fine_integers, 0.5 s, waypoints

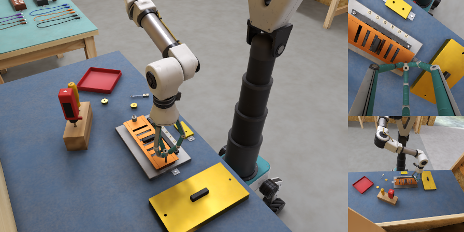R 516 65 83, 0 0 -100, 8 100 0, 13, tips 0 -13 199, 10 6 199, -12 7 199. Base. Camera 884 592 808, -45 -59 -67, -79 61 0
51630,6490,8310,-1253,-31374,25,1264,0,-1287,19864,1043,590,19910,-1155,658,19904,0,0,0

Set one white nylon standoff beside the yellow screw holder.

48776,6488,9237,-1252,-31373,29,0,0,-658,19656,-30,146,19510,-108,113,19488,1,21,-1
